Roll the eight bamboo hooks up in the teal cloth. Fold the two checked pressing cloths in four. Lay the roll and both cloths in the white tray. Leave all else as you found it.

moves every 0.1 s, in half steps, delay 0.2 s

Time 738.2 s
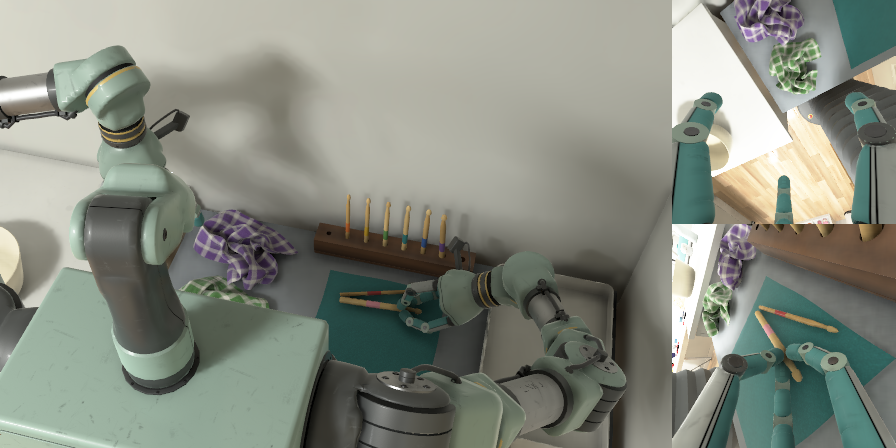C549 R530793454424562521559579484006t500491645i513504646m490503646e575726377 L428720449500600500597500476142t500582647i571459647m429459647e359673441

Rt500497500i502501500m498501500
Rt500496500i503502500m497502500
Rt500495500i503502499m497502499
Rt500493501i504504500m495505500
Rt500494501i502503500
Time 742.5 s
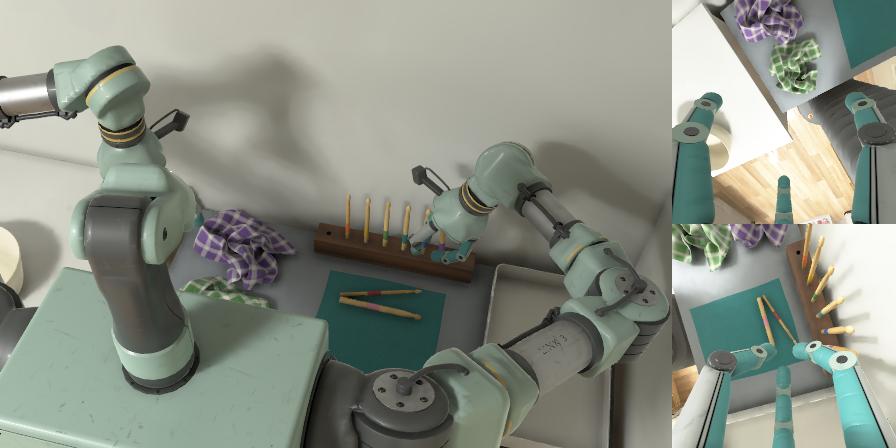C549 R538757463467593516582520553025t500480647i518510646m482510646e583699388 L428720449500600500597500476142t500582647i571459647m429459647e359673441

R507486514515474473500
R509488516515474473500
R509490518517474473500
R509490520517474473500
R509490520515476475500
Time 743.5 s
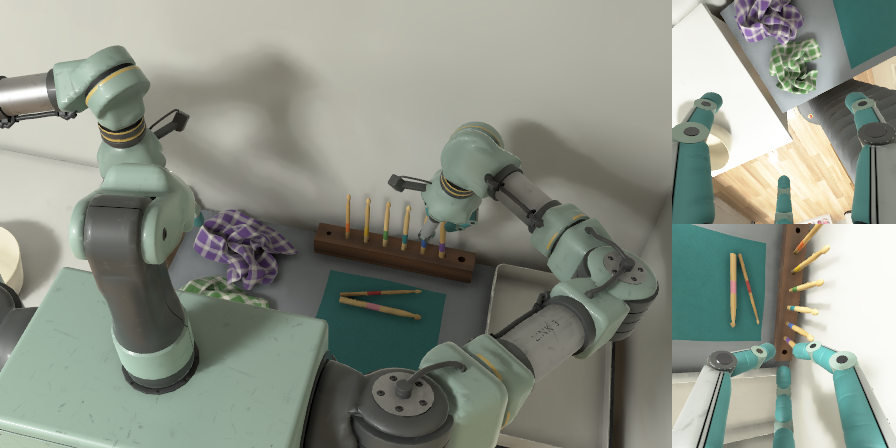C549 R542754473495595531557477579025t500480647i518510646m482510646e580696393 L428720449500600500597500476142t500582647i571459647m429459647e359673441

R507494516515474473500
R507494514515476473500
R505494512515476473500
R504496508515476475500
R502498504515476475500
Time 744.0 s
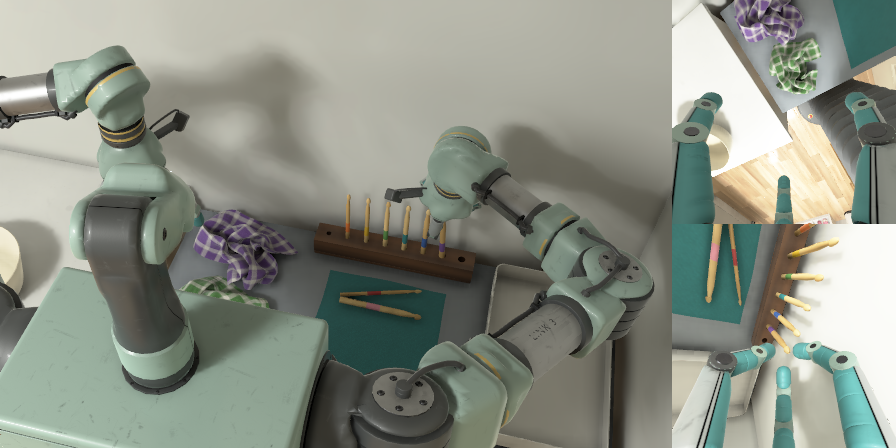C549 R545753477507591541535459584025t500480647i518510646m482510646e580697393 L428720449500600500597500476142t500582647i571459647m429459647e359673441

R502500500511482482500
R502504498
R500510498
R500518498
R498522498
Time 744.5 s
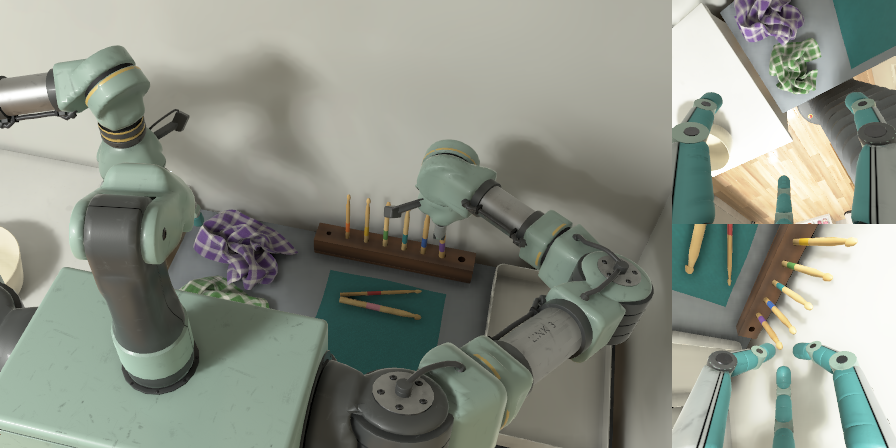C549 R545754478512587548520450584025t500480647i518510646m482510646e580699392 L428720449500600500597500476142t500582647i571459647m429459647e359673441

R498524498
R500524498
R500524498
R504524500
R506524502
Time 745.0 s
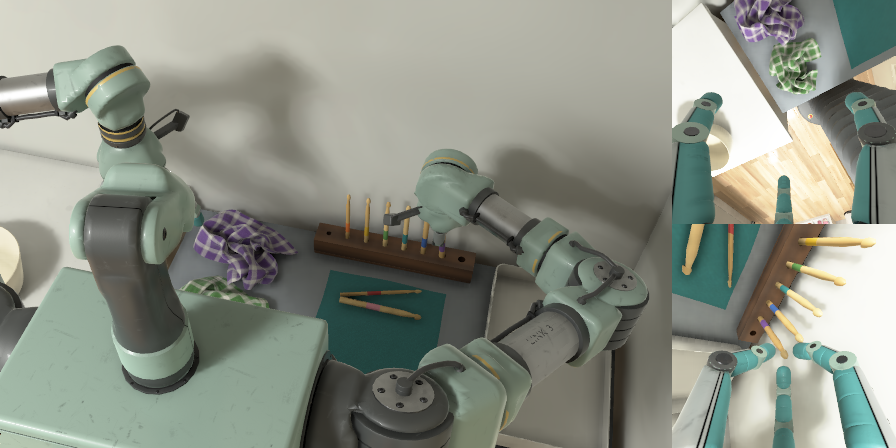C549 R545759478512587548520450584025t500480647i518510646m482510646e579702392 L428720449500600500597500476142t500582647i571459647m429459647e359673441

R510522504
R512522505
R514518505
R512512503
hold
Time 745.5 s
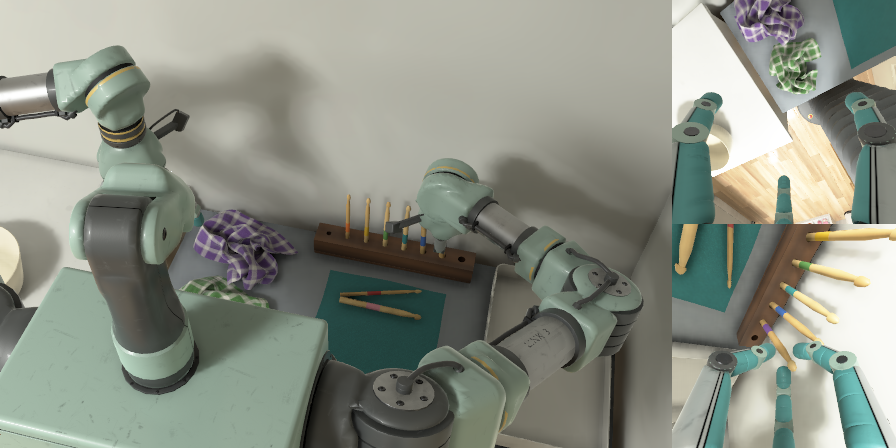C549 R547764479512587548520450584024t500480647i517510646m482510646e578705391 L428720449500600500597500476142t500582647i571459647m429459647e359673441

hold
hold
Rt500504500i497498500m503499500
Rt500505500m504498500
R500498498t500505500i496498500m504498500
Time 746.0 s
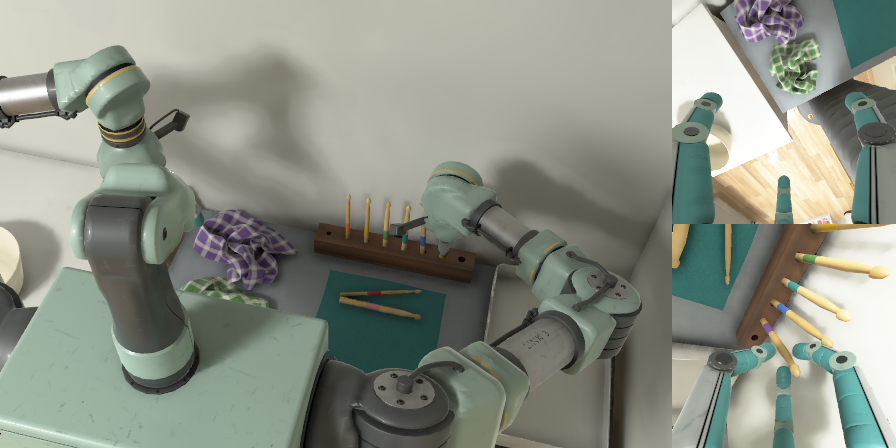C549 R548765479512587548521450584021t500482647i516509646m483509646e578705391 L428720449500600500597500476142t500582647i571459647m429459647e359673441

Rt500505500i496498500m504498500
Rt500505500i496498500m504498500
Rt500505500i496498500m504498500
Rt500505500i498499500m502499500
Rt500505500i501500500m500500499
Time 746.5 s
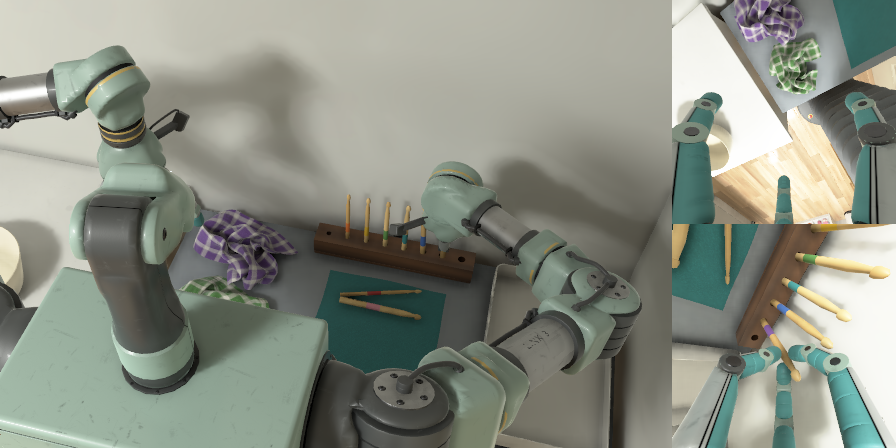C549 R548766480512587548520450584010t500489647i512507647m488507647e578705391 L428720449500600500597500476142t500582647i571459647m429459647e359673441

Rt500501499i497498498m504498498
Rt500503497i492495496m508495496
Rt500505496i490495495m510495495
Ri491496496m508496496
Rt500504498m508497496
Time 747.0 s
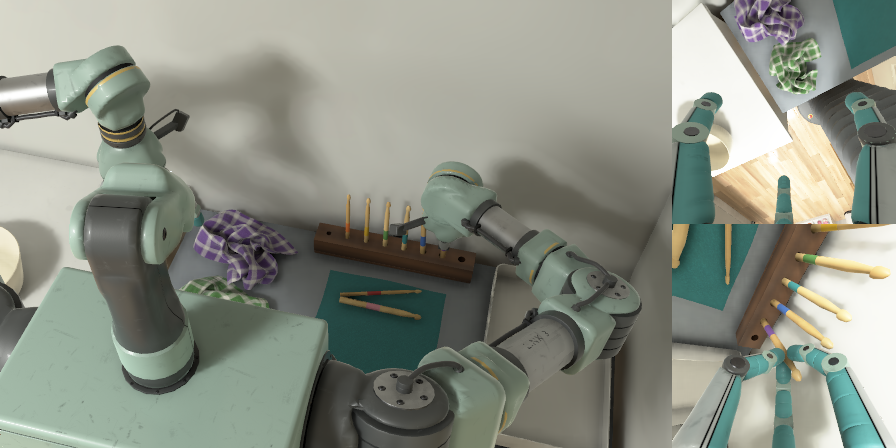C549 R548766479512587548521450584005t500493645i511505646m489505646e578705391 L428720449500600500597500476142t500582647i571459647m429459647e359673441

hold
Rt500503499m509497496
Ri491497496
hold
R500490498
R500476498
R500462498e504478506
R500456498e506474506
R498456498e506472506
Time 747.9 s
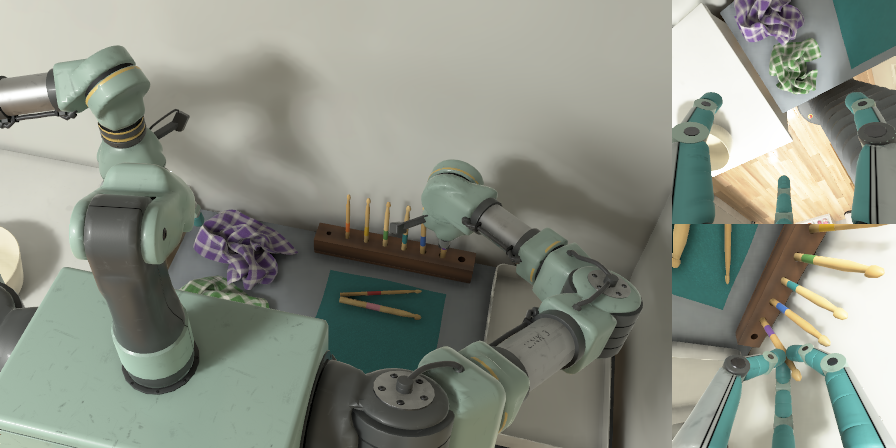C549 R548762480512587548520450584005t500493645i511505646m489505646e579704391 L428720449500600500597500476142t500582647i571459647m429459647e359673441

R498460496
R498462498
R500468498
R500472498t500502499
R500480496
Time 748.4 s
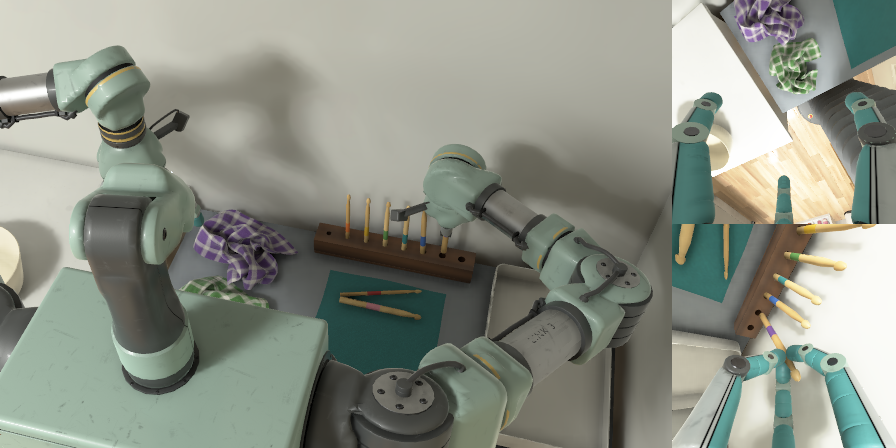C549 R548755480512587548520450584005t500493645i511505646m489505646e580699392 L428720449500600500597500476142t500582647i571459647m429459647e359673441

R498486496498504504500
R498492494493512512500
R494494492489520520500i490497495
R491496486487524525500
R487498479485526527500
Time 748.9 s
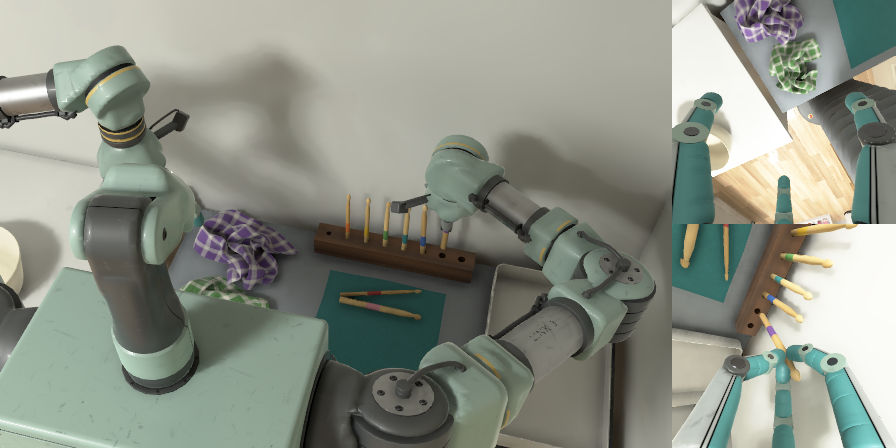C549 R548753479509589544530455584005t500493645i511505646m489505646e580697393 L428720449500600500597500476142t500582647i571459647m429459647e359673441

R485498473485526527500
R483500469483526527500m510497495
R481500467483526527500
R480500465483526527500
R478500463485526527500
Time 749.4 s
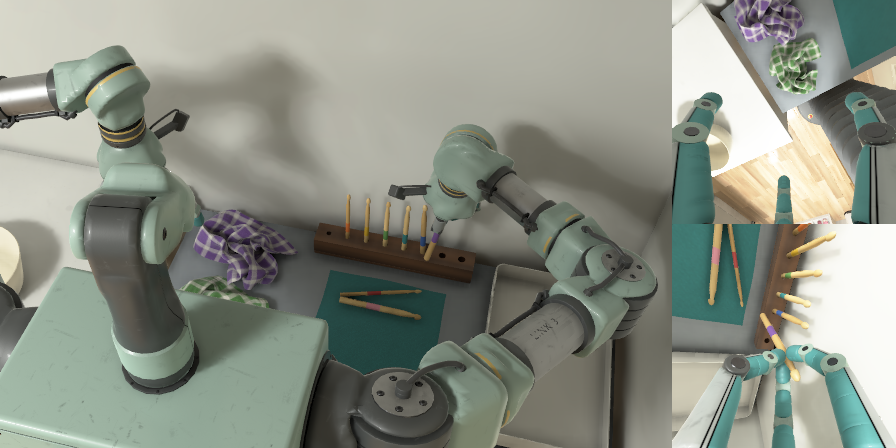C549 R544754473498594533552473581005t500493645i511505646m489505646e581696393 L428720449500600500597500476142t500582647i571459647m429459647e359673441

R478500463485526527500
R480502463485526527500
R481502467483524527500
R483502469483524527500t500501499
R485504473483526527500
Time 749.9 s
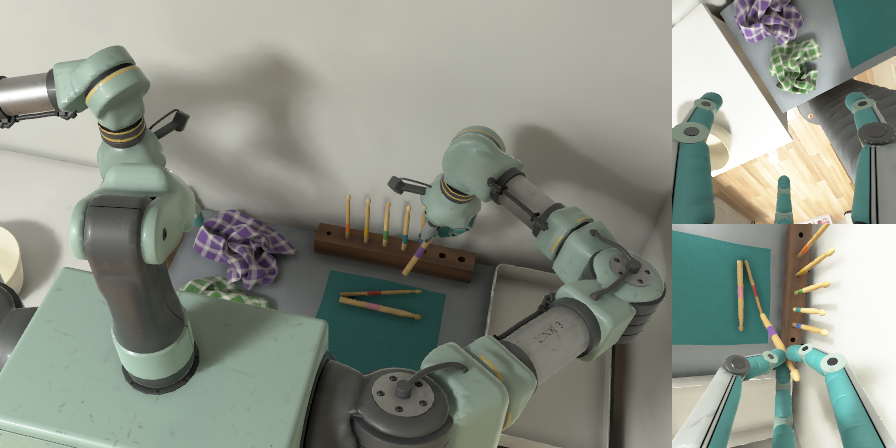C549 R540754467486596525568491573005t500493645i511505646m489505646e583696390 L428720449500600500597500476142t500582647i571459647m429459647e359673441

R487504475485526527500
R489506477485528527500
R489508479485526527500
R489512479483528529500
R489514479483526529500
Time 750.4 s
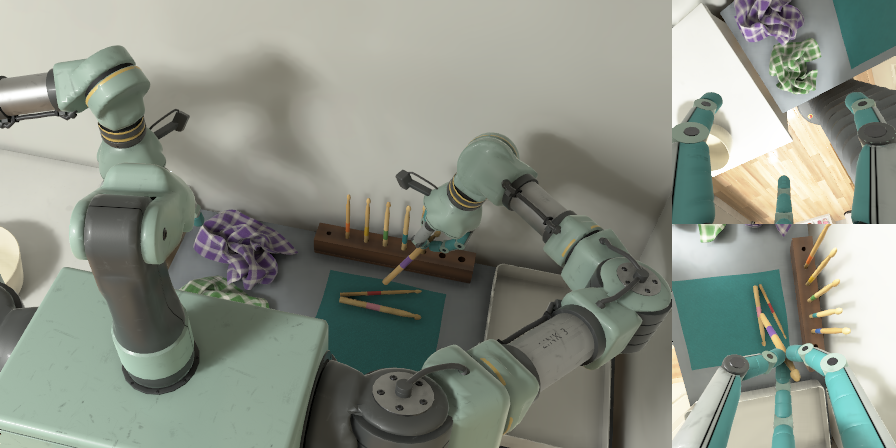C549 R536756461470594517581516557005t500493645i511505646m489505646e584697388 L428720449500600500597500476142t500582647i571459647m429459647e359673441

R491516480483528529500
R491518482485526527500
R491522482485528527500
R491524482485526527500
R491526482483526529500
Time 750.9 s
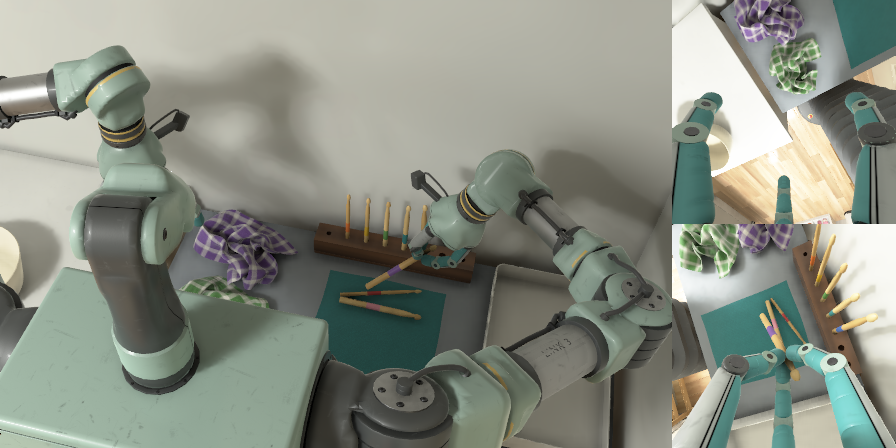C549 R534760458454588514585538537005t500493645i511505646m489505646e585701384 L428720449500600500597500476142t500582647i571459647m429459647e359673441

R491526482483528529500
R493530482483528529500
R493530482485528527500
R493532484485526527500
R493534484485526527500
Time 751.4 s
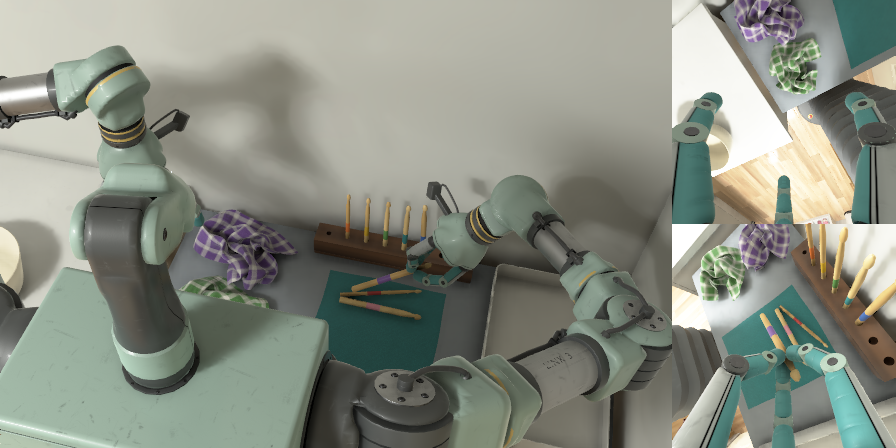C549 R532766455441580514580557517005t500493645i511505646m489505646e586706380 L428720449500600500597500476142t500582647i571459647m429459647e359673441

R493536486483528529500m510496495
R493536486483528529500
R493538486483528529500
R493538488485526527500m510497495
R494532490487522523500
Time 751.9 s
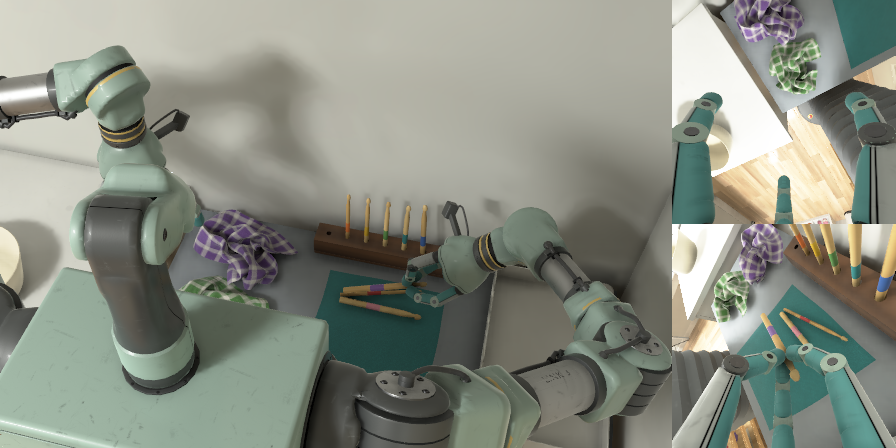C549 R531773452429568517568573495005t500493645i511505646m489504646e585714375 L428720449500600500597500476142t500582647i571459647m429459647e359673441

R496520492
hold
hold
hold
R498510498
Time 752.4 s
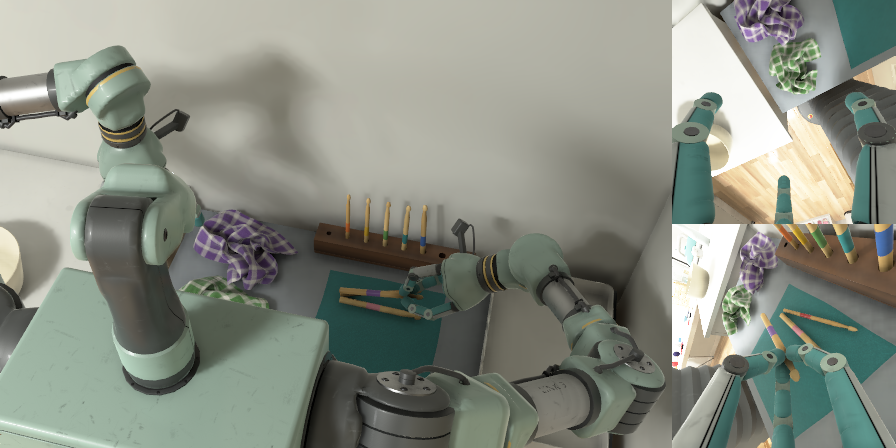C549 R530778451424562521559579484005t500493645i511505646m489504646e584718373 L428720449500600500597500476142t500582647i571459647m429459647e359673441

R498522498
R498530498
R500530498
R500528498
R500528498
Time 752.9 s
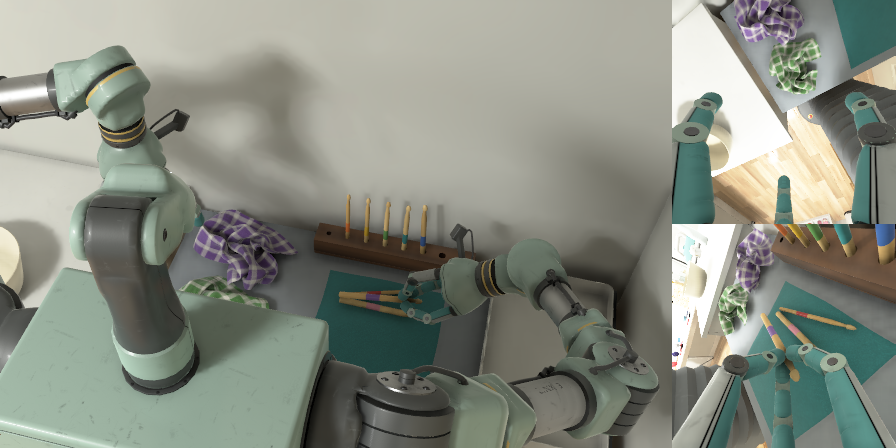C549 R530782451424561521559579484005t500493645i511505646m489504646e582720373 L428720449500600500597500476142t500582647i571459647m429459647e359673441

R498526498m511497495
R500524498
R498520498i489497495
R500520498
R500518498
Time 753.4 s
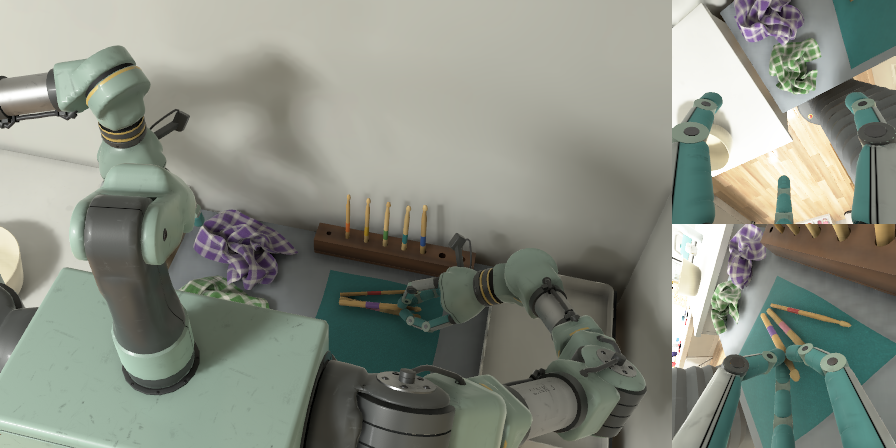C549 R530788451424562521559579484005t500493645i511505646m489504646e580723374 L428720449500600500597500476142t500582647i571459647m429459647e359673441

R500516498
R500512498
R500508498i492498496m508498496
R500504498t500501500i497499499m503499499
Rt500499500i501500500m499500500
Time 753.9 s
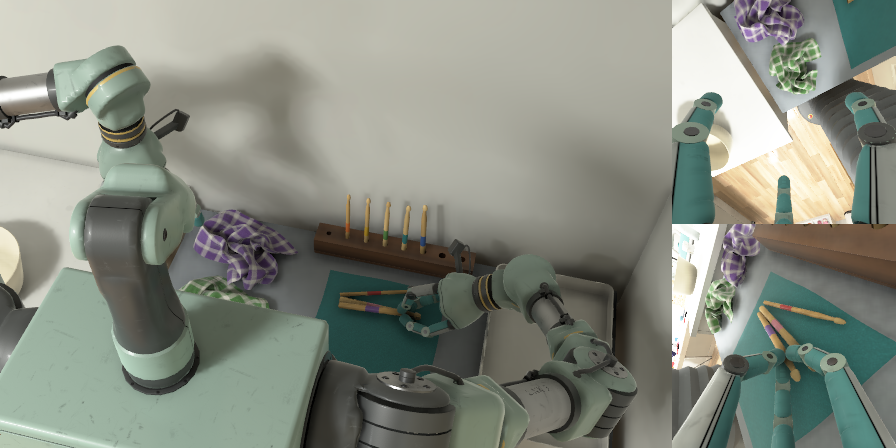C549 R530791451424562520559579484005t500493645i511505646m489504646e578725375 L428720449500600500597500476142t500582647i571459647m429459647e359673441

Rt500498500i502501500m498501500
Rt500496500i503502500m497502500
Rt500495500i503502500m497502500
Rt500491501i505504500m495504500
Rt500492501m497503500
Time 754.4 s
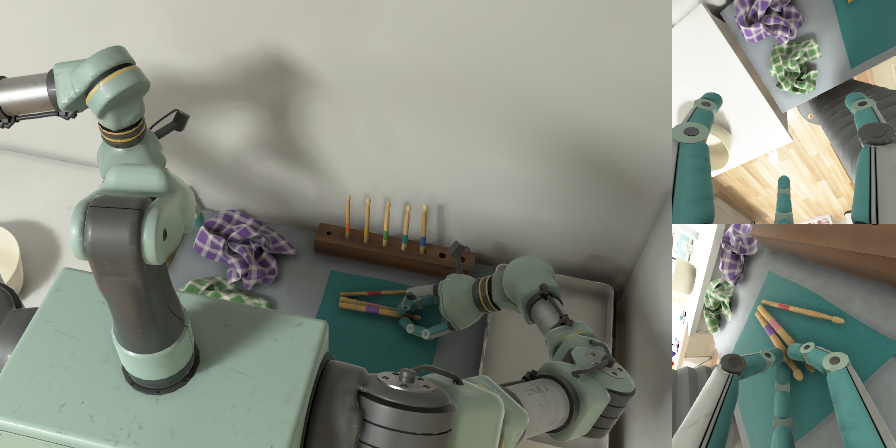C549 R530792451424562521560579484013t500489645i514506647m486506646e578725375 L428720449500600500597500476142t500582647i571459647m429459647e359673441

Rt500494501i503504500m498503500
Ri502504500
Ri502504501
Ri502504501
Ri501505501
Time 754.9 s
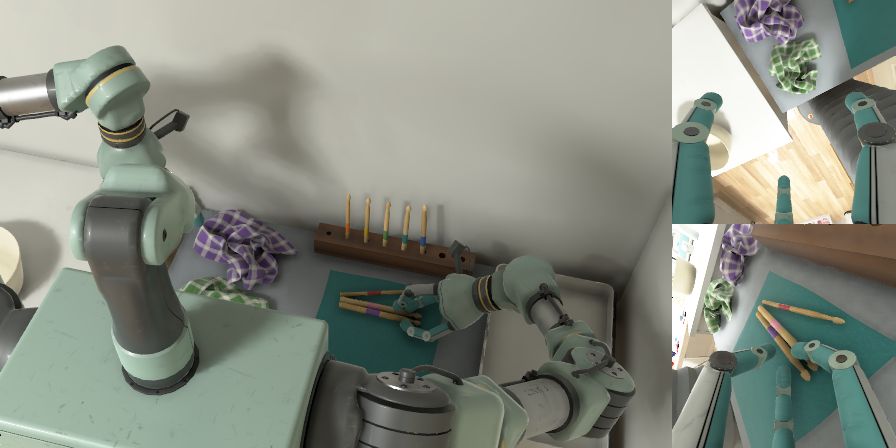C549 R530792451424562521559579484024t500480647i518508646m483510646e578725375 L428720449500600500597500476142t500582647i571459647m429459647e359673441

hold
Ri501505502
Ri501505502
hold
R500490496i501506502
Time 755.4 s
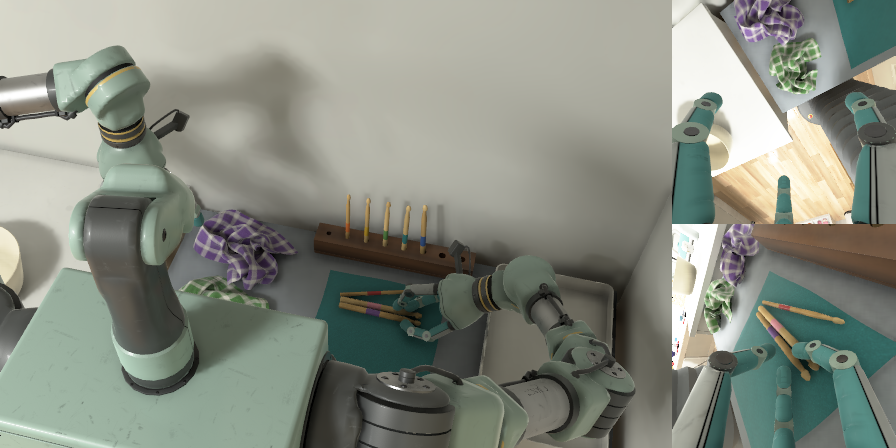C549 R530791451424562521559579484024t500480647i518509646m483510646e578725375 L428720449500600500597500476142t500582647i571459647m429459647e359673441

R502476496
R504460496
R506450496i500501500
R506446494i499497499
R506446494i499496499
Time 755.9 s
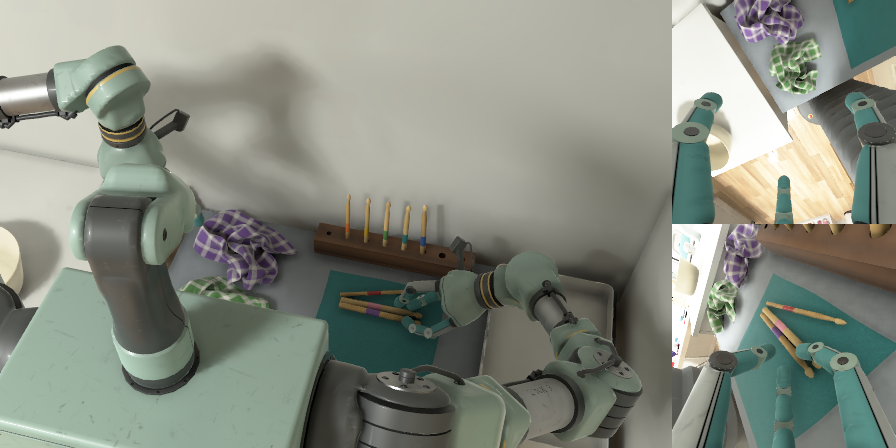C549 R531786451424562521560579484026t500480647i518514648m483510646e580723374 L428720449500600500597500476142t500582647i571459647m429459647e359673441

R506454496
hold
hold
hold
R498496498
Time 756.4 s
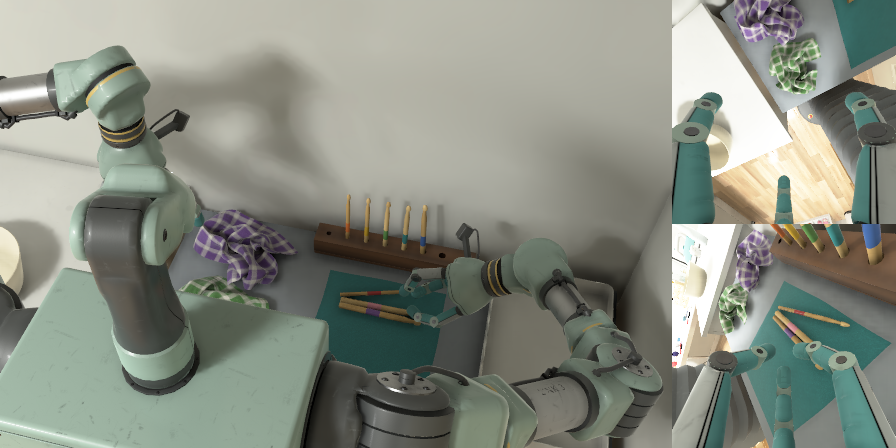C549 R532779451424562520560579484024t500480647i518510647m483510646e584719372 L428720449500600500597500476142t500582647i571459647m429459647e359673441

hold
R498494498
R500482504506492490500
R500468510511484482500
R501456516515476475500
R499454516515474471500
R499454516517472471500
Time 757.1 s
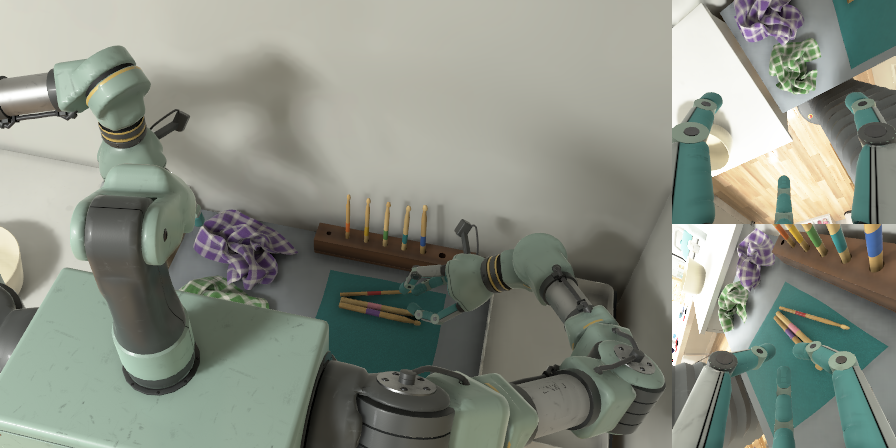C549 R532777452427565519565576490024t500480647i518510647m483510646e584716374 L428720449500600500597500476142t500582647i571459647m429459647e359673441

R499454518517472471500
R501456518517472471500
R501456518517472471500
R501460518517472471500
R499462518517472471500
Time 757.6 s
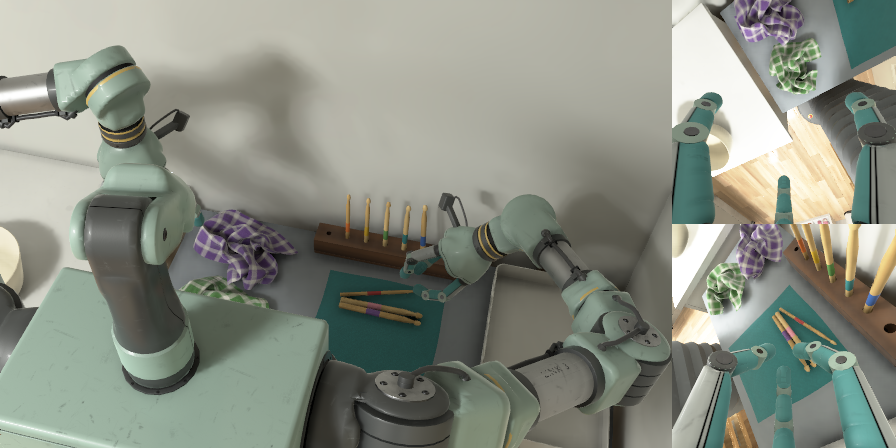C549 R533767456439578514579559515024t500480647i518510647m483510646e585708380 L428720449500600500597500476142t500582647i571459647m429459647e359673441

R499464518517472471500
R499464518517472471500
R499468518517472471500
R501470520517472471500
R501474518517474471500
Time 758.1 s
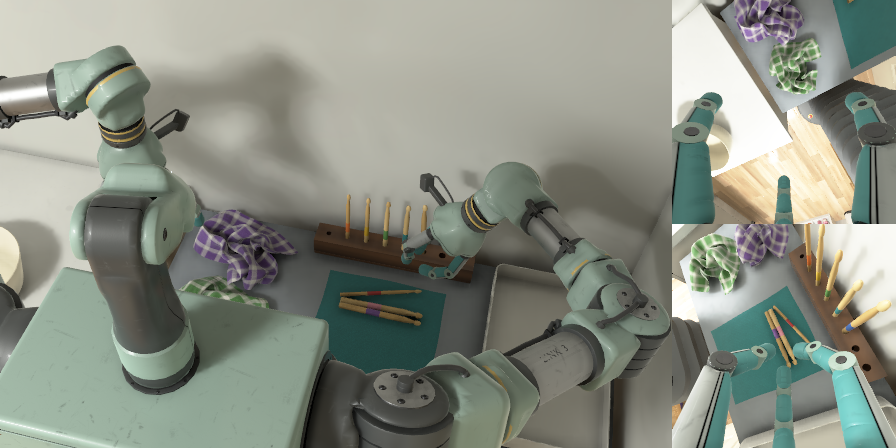C549 R534761460454588514584538537024t500480647i518510647m483510646e584702386 L428720449500600500597500476142t500582647i571459647m429459647e359673441

R501476520517474471500
R499478518517472471500
R499482520515472471500
R501484520515474473500
R501488522515474473500
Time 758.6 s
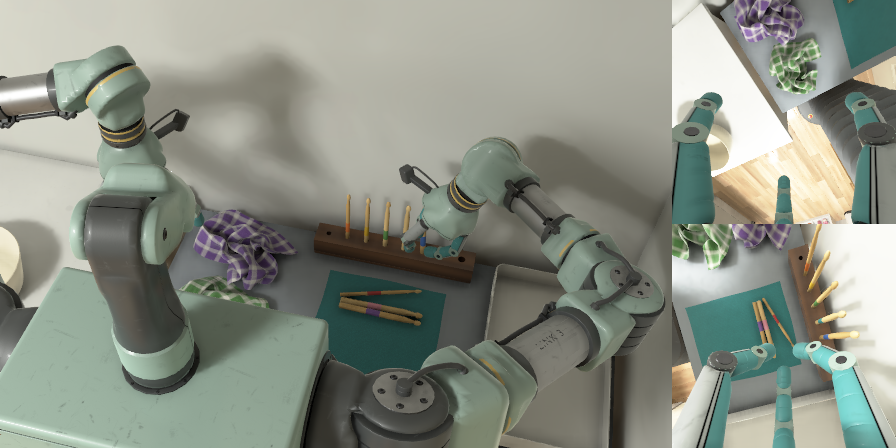C549 R534757465470594517581515557024t500480647i518510647m483510646e582698390 L428720449500600500597500476142t500582647i571459647m429459647e359673441

R503488524517474473500
R503490526517474473500
R503490528517474475500
R503490530515476475500
R505490530515476473500
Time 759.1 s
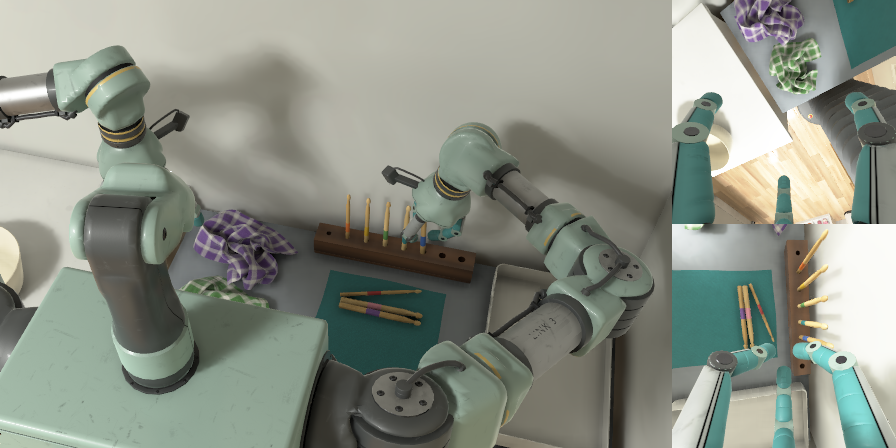C549 R535755470483596523571495570024t500480647i518510647m483510646e579696395 L428720449500600500597500476142t500582647i571459647m429459647e359673441

R503490530515476473500
R503492530517474473500
R503492528517474473500
R503494526517474473500
R503494522515474473500
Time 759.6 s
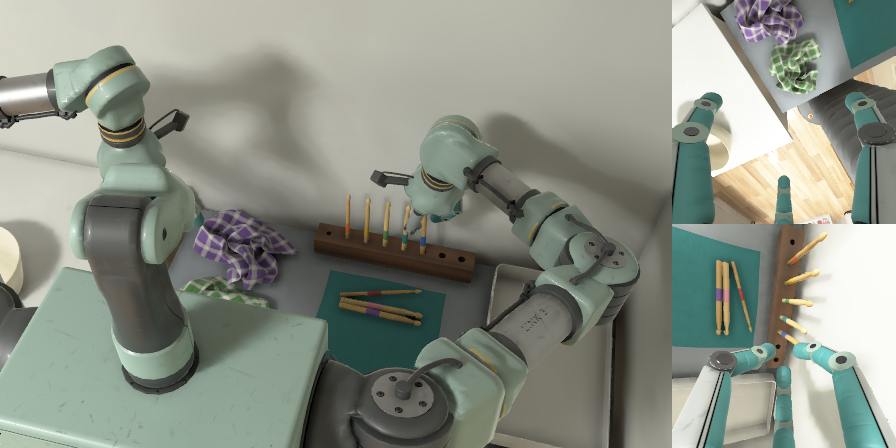C549 R536754478498594533552473581024t500480647i518510647m483510646e576696398 L428720449500600500597500476142t500582647i571459647m429459647e359673441

R503494520515476475500
R501496516515476475500
R499496512517476475500
R500498506515476475500
R500500502511482480500
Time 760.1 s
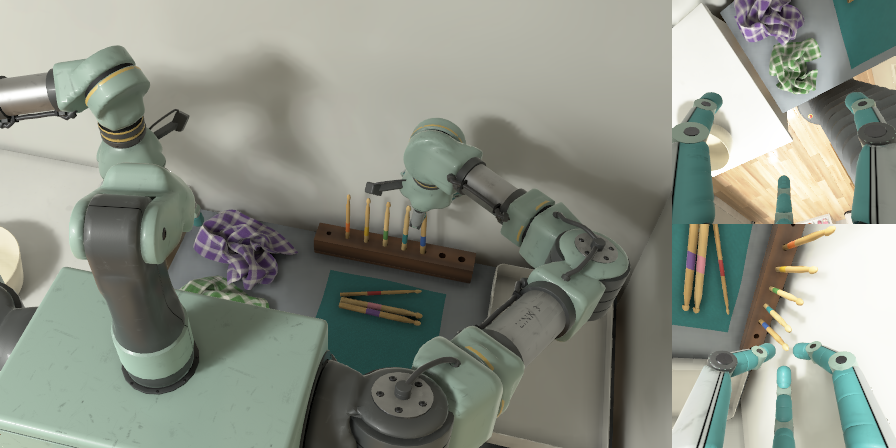C549 R537753482508590544531456584024t500480647i518510647m483510646e574697400 L428720449500600500597500476142t500582647i571459647m429459647e359673441

R502504500
R500510500
R500516500
R500522498
R500526498
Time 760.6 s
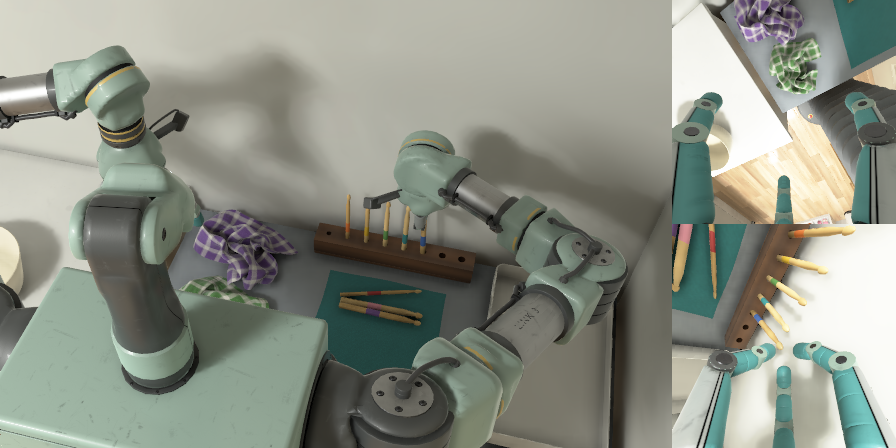C549 R537754483512587549520450584024t500480647i518510647m483510646e574699399 L428720449500600500597500476142t500582647i571459647m429459647e359673441

R500526498
R500524498
R502524494
R504522492
R508522490
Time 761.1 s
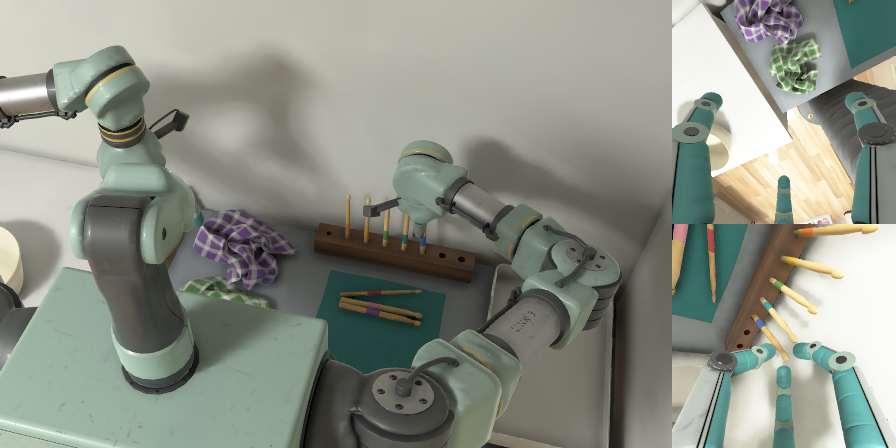C549 R537760484512587548520450584024t500480647i518510647m483510646e573702399 L428720449500600500597500476142t500582647i571459647m429459647e359673441

R511520488
R511518488
R506512490
R504506494
hold
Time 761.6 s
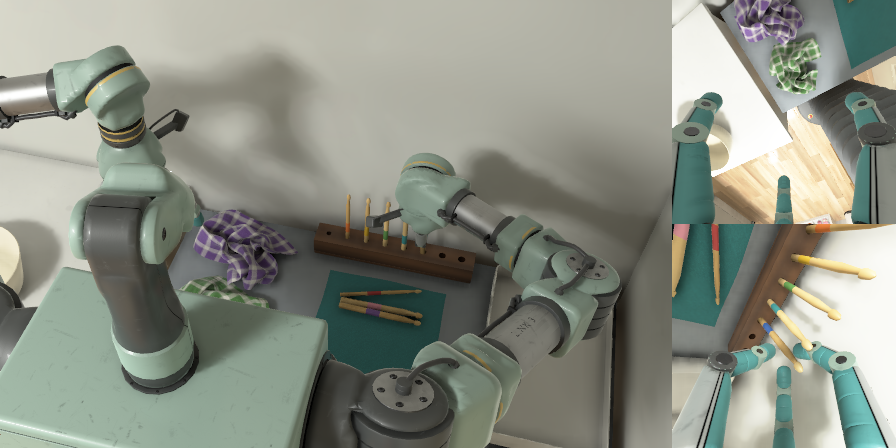C549 R539765482512587548520450584024t500480647i518510647m483510646e574705397 L428720449500600500597500476142t500582647i571459647m429459647e359673441

hold
Rt500504500i496497500m503498500
Rt500505500i495497500m504498500
Rt500505500i495497500m504498500
Rt500505500i495497499m504498500
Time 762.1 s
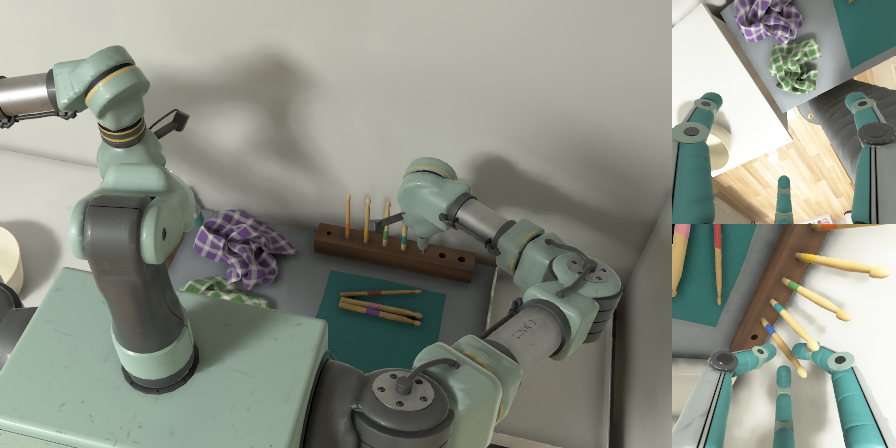C549 R539766482512587548520450584019t500483647i515509647m485509647e574705397 L428720449500600500597500476142t500582647i571459647m429459647e359673441

Rt500505500i495497499m504498500
Rt500505500i495497500m504497500
Rt500505500i499500500m501500500
Rt500505500i500501500
Rt500505500m500501499
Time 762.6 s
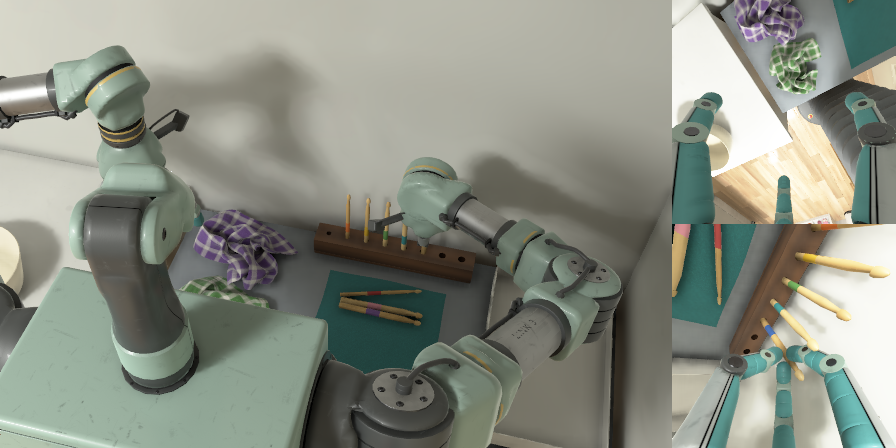C549 R539765482512587548520450584007t500491647i510505647m488506647e574705397 L428720449500600500597500476142t500582647i571459647m429459647e359673441

Rt500502498i494497497m506497497
Rt500503497i490494495m510495495
Rt500503497i489494495m510495496
Rt500501499i494498497m505498498
Rt500500499i495499498m503499499
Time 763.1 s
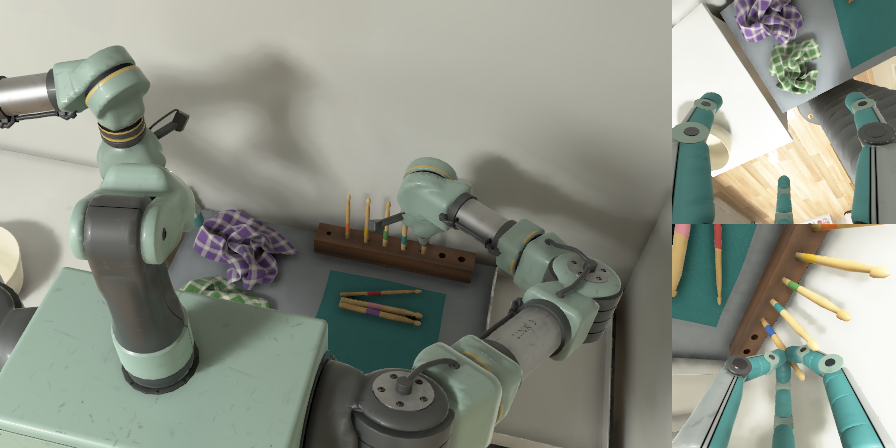C549 R539765482512587548520450584002t500493646i509503646m491504646e574705397 L428720449500600500597500476142t500582647i571459647m429459647e359673441

Rt500501500
Rt500501500
hold
hold
hold
hold
R502498498
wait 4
Rt500498500i499501499m501501499
Rt500491501i504504500m496504501
Rt500487501i508506501m492506501
Ri509507501m492506501
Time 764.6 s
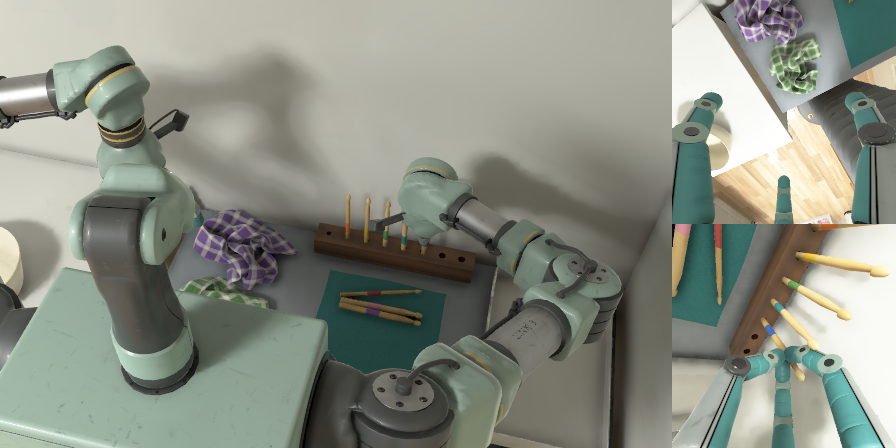C549 R540765482512587548520450584003t500492646i509504646m490504646e574705396 L428720449500600500597500476142t500582647i571459647m429459647e359673441

hold
Ri503502500m498502500
hold
hold
R500498500498500502500
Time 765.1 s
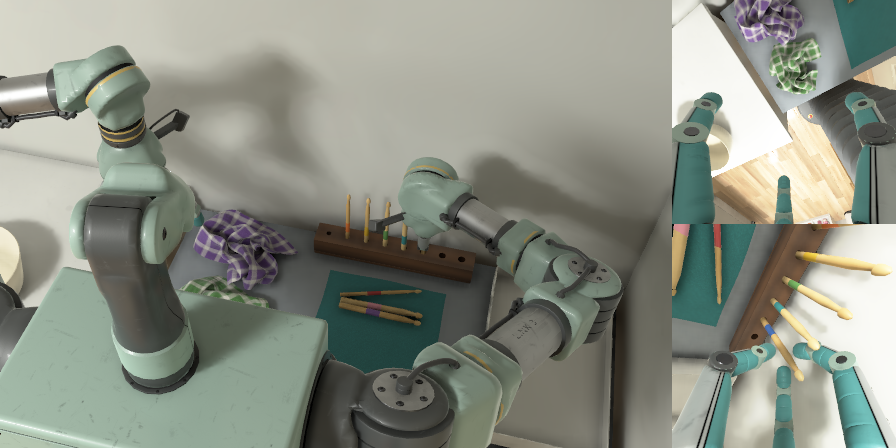C549 R540766482512587548520450584025t500480647i518510647m483510646e574705396 L428720449500600500597500476142t500582647i571459647m429459647e359673441

R502498504496500502500
R504496510494500502500
R505496514494500502500
R505496514492500502500
R506496510492500502500
hold
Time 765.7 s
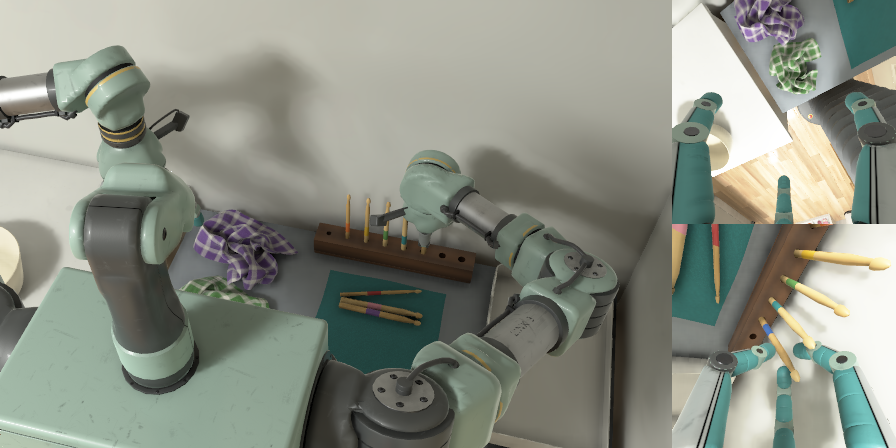C549 R541766484511589544521454586025t500480647i518510647m483510646e572704399 L428720449500600500597500476142t500582647i571459647m429459647e359673441

hold
hold
Rt500505500i496498500m503498500
R500498498t500506500i495497500m504497500
Rt500506500
Rt500500499i495497500m504497500
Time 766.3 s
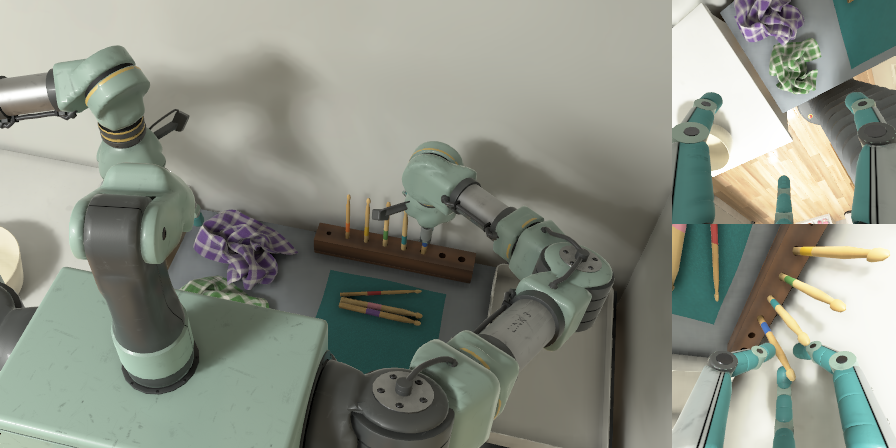C549 R541766485511590543521456587021t500482647i516509647m484510647e571703400 L428720449500600500597500476142t500582647i571459647m429459647e359673441

Ri495497500m504498500
Ri495497500m504498500
Ri495497500m505498500
Ri499499499m505498500
Rm505497500
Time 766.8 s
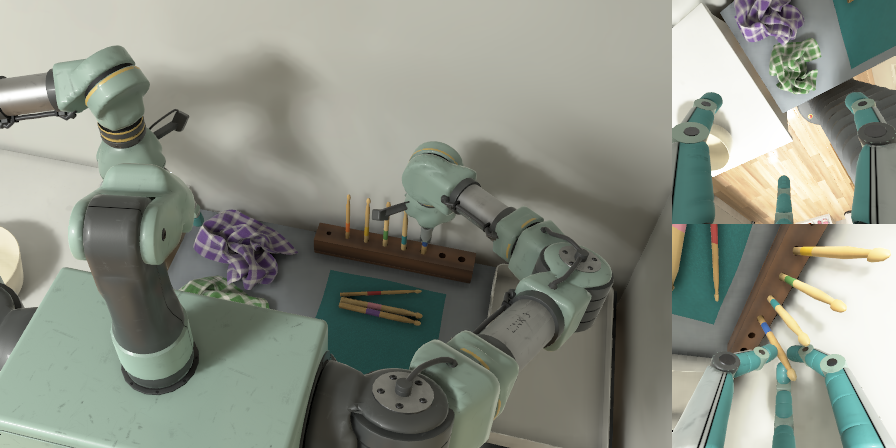C549 R541766485511590543521456587012t500482646i510506647m489506647e571703400 L428720449500600500597500476142t500582647i571459647m429459647e359673441

Rm505497500
Rt500503499i493496497m503498497
Rt500505498i490495496m505497496
Ri491495496
Ri494496497
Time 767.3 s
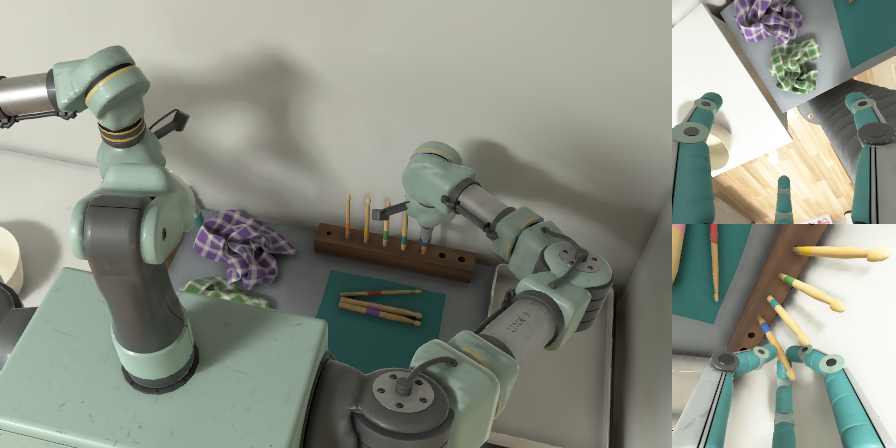C549 R541766485511590543521456587008t500483646i508505647m493504647e571703400 L428720449500600500597500476142t500582647i571459647m429459647e359673441

hold
hold
R500482498
R500468498
R500456498
R500456498
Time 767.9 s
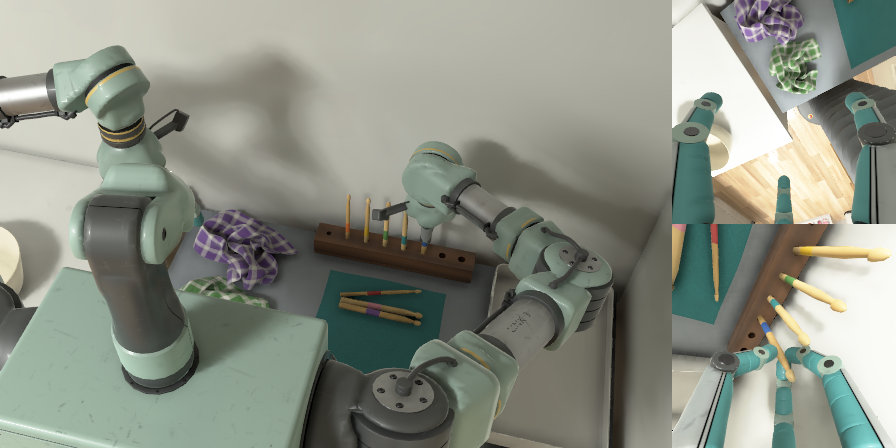C549 R541765485511590543521456587007t500483646i508505647m493504647e572702400 L428720449500600500597500476142t500582647i571459647m429459647e359673441

R500458498i495495497
R500462498e504472506
R500464498e502476506
R500470496
R500476496
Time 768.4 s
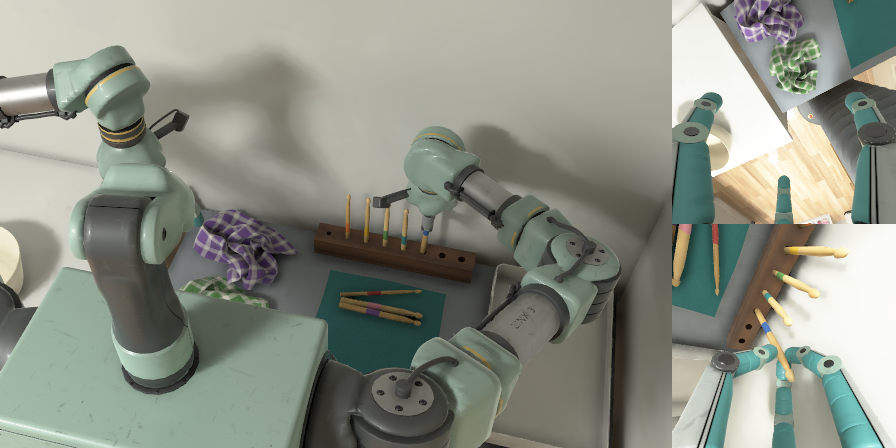C549 R541756485510590543521456587006t500483646i507504647m494503646e573697400 L428720449500600500597500476142t500582647i571459647m429459647e359673441

R500484496500502502500
R498490494496508508500
R498494492491516516500
R495496486489522522500
R493496478487526525500
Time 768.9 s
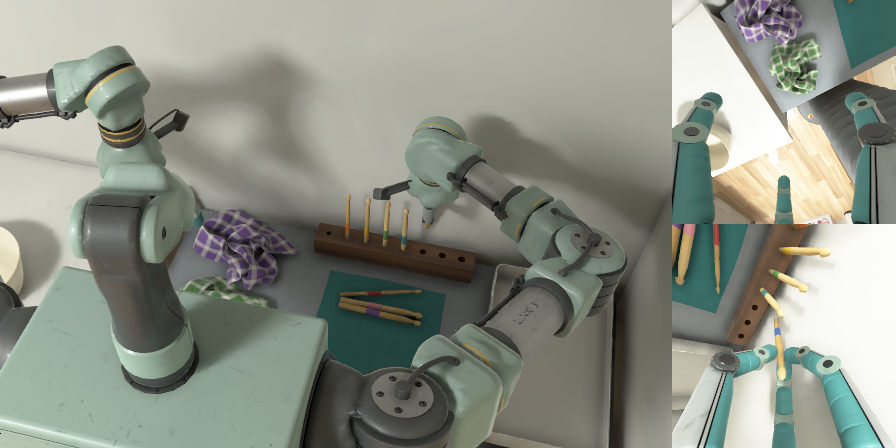C549 R541753485510590542524457587006t500483646i507504647m494504646e573695401 L428720449500600500597500476142t500582647i571459647m429459647e359673441

R489498469487526525500
R488498463487526525500t500505498i497495498m503498498
R484500459487526525500
R484500455487526525500
R484500453487528525500
